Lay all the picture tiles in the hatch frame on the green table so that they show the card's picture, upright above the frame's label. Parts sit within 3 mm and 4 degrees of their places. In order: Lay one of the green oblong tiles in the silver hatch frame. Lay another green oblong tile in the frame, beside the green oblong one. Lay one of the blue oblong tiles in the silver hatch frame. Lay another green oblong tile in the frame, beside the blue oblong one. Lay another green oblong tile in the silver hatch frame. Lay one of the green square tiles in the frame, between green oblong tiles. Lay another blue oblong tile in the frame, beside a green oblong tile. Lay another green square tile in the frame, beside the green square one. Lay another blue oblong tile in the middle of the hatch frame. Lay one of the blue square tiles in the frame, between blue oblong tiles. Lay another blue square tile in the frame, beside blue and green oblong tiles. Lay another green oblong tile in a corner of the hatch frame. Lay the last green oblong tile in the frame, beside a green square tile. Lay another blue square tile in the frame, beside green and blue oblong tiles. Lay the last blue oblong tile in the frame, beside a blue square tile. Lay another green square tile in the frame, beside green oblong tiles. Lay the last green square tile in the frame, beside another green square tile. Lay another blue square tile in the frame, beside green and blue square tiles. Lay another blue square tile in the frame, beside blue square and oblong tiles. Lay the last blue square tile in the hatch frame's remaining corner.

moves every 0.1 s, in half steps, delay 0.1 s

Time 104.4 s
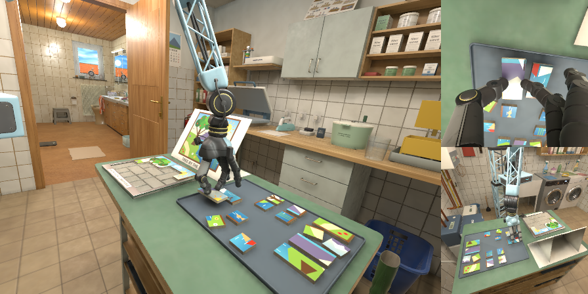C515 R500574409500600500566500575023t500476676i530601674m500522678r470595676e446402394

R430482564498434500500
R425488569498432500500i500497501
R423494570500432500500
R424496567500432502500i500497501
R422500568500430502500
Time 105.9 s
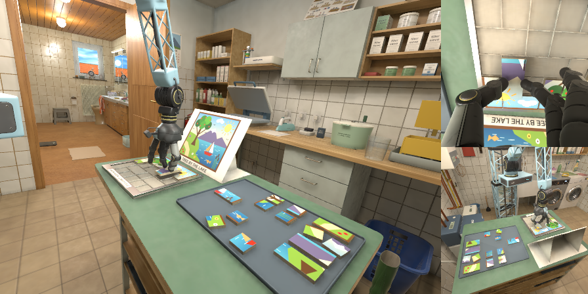C515 R454576450500600500431500572023t500476676i530596676m500522678r470595676e430400410

hold
hold
hold
R502506498
R502514498
R502516500
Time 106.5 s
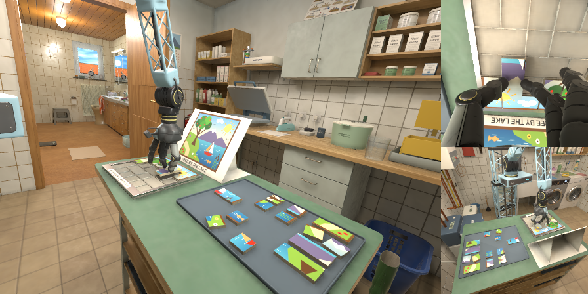C515 R454577450500600500431500572023t500476676i530596676m500522678r470595676e431402411

R500512500
R500508500
R500506500
R500504500t500505498i500507497m500491497r500508496
Rt500499499i500519489m500499499r500517491
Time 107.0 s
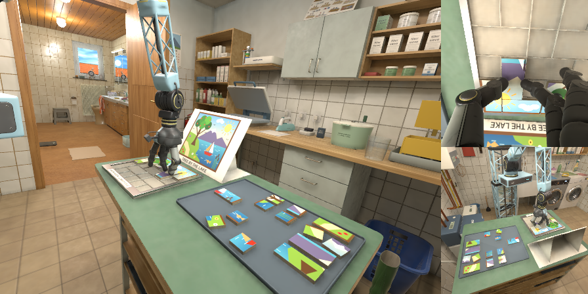C515 R454580450500600500431500572023t500476676i530596676m500522678r470595676e432403412

Rt500496500i500519488m500504500r500522487
Rt500495500i500516489m500505500r500519487
Ri500514489r500514489
Ri500509493r500510492
Rt500499500i500507495
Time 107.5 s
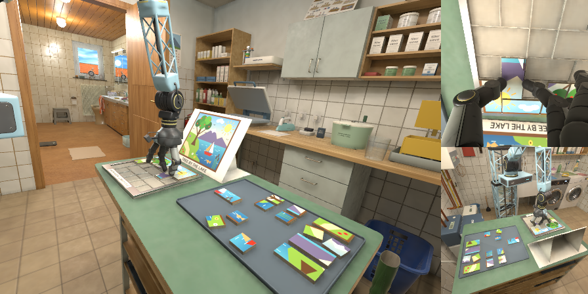C515 R454580450500600500431500572032t500471676i530620661m500527678r470620660e432403412

hold
hold
R500492500
R501482496
R507474476
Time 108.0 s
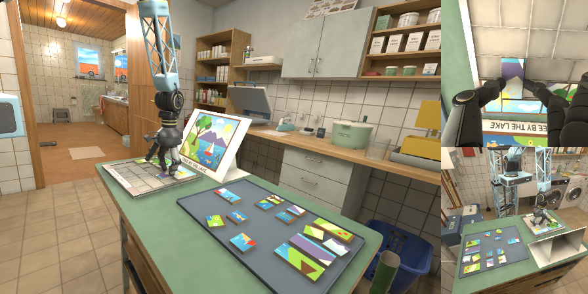C515 R454579450500600500431500572033t500471676i530625657m500527678r470625657e432402411

R521470453
R551470430
R579470420500502500500
R598476420e547488423
R606482431500502500500e550500428
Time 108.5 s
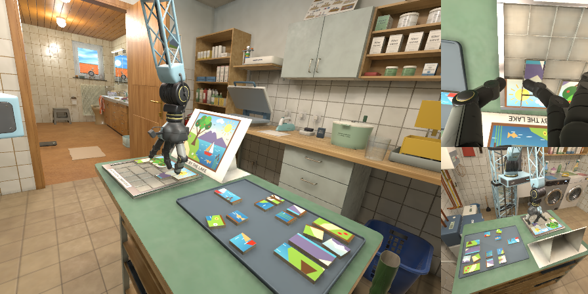C515 R467571434500600500431500573033t500471676i530625657m500527678r470625657e439396394

R612488439500502500500e551510434
R617492445500504500500e553518440
R620496450e552526446
R621498456500502500500
R623502462
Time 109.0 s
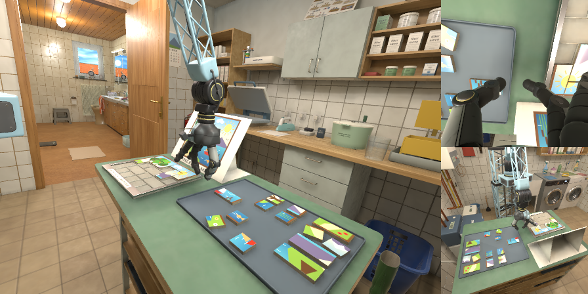C515 R498569419500600500433500574033t500471676i530624657m500527678r470625657e453402378

R624504466500502498500
R625508473500504498500
R626510479
R628516485
R625520492502502498500
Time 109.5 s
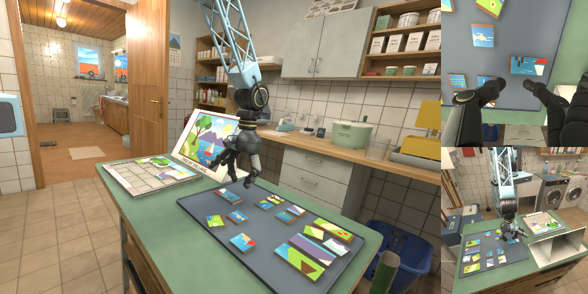C515 R532570411499600500434500575033t500471676i530624657m500527678r470625657e468417369

R613524505
R593524515500502498500
R563520517
R536514515
R516506509
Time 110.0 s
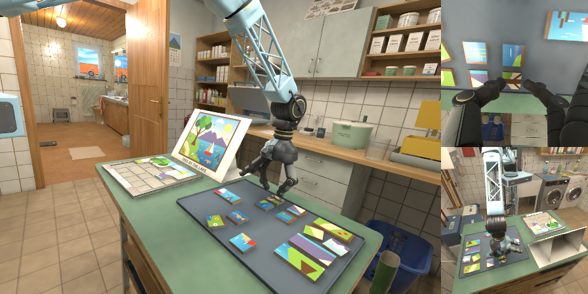C515 R556576413499600500435499576033t500471676i530624657m500527678r470625657e477436370

hold
hold
hold
hold
hold
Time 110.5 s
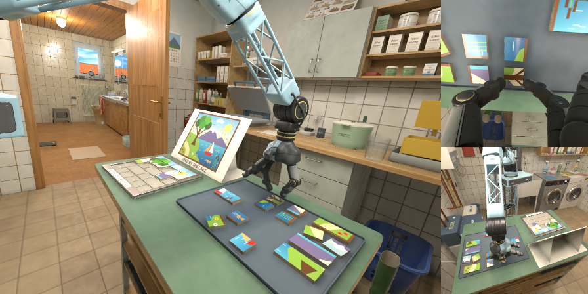C515 R558577414500600500435500576033t500471676i530624657m500527678r470625657e477436371

R498512500500502500500
R498524500
R498526500
R500520498
R500512498
